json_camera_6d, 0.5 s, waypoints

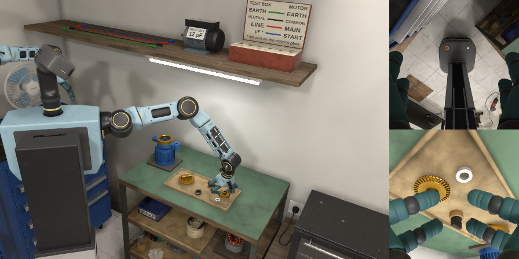R 125 295 1572, -15 70 70, -94 12 -33, 25, tips 19 -21 109, 19 20 109, -19 21 109, -19 -21 109. L -659 -154 1588, -4 89 46, 97 -7 23, 112, tips 19 66 131, 19 -66 131, -19 -66 131, -19 66 131. Base. Camera 1038, 4 -89 -46
{"right": {"position": [0.125, 0.295, 1.572], "rotation": [0.317, 0.706, -0.633, -0.936, 0.124, -0.330], "gripper": 0.025, "thumb": [0.019, -0.021, 0.109], "index": [0.019, 0.020, 0.109], "middle": [-0.019, 0.021, 0.109], "ring": [-0.019, -0.021, 0.109]}, "left": {"position": [-0.659, -0.154, 1.588], "rotation": [-0.237, -0.456, 0.858, 0.971, -0.071, 0.230], "gripper": 0.112, "thumb": [0.019, 0.066, 0.131], "index": [0.019, -0.066, 0.131], "middle": [-0.019, -0.066, 0.131], "ring": [-0.019, 0.066, 0.131]}, "base": [0.000, 0.000, 0.000]}

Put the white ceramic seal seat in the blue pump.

{"right": {"position": [0.124, 0.307, 1.590], "rotation": [-0.487, 0.644, -0.590, -0.865, -0.263, 0.427], "gripper": 0.025, "thumb": [0.019, -0.021, 0.109], "index": [0.019, 0.020, 0.109], "middle": [-0.019, 0.021, 0.109], "ring": [-0.019, -0.021, 0.109]}, "left": {"position": [-0.659, -0.154, 1.587], "rotation": [-0.237, -0.457, 0.858, 0.971, -0.070, 0.230], "gripper": 0.112, "thumb": [0.019, 0.066, 0.131], "index": [0.019, -0.066, 0.131], "middle": [-0.019, -0.066, 0.131], "ring": [-0.019, 0.066, 0.131]}, "base": [0.000, 0.000, 0.000]}
